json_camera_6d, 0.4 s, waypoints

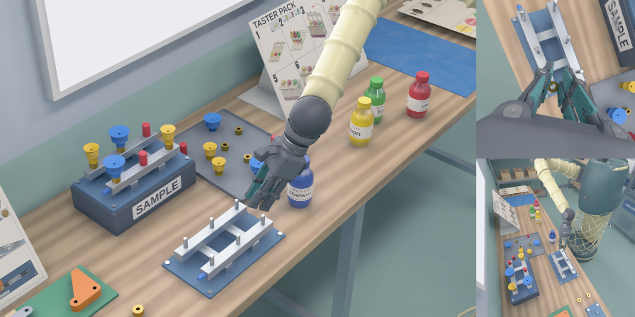R 48 88 1624, -44 76 48, -20 -61 77, 19. Camera 1996, 0 -79 -61
{"arm": {"position": [0.048, 0.088, 1.624], "rotation": [-0.873, -0.243, -0.423, -0.203, -0.607, 0.769], "gripper": 0.019}}

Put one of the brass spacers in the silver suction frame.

{"arm": {"position": [0.048, 0.094, 1.628], "rotation": [-0.872, -0.246, -0.423, -0.203, -0.605, 0.770], "gripper": 0.000}}
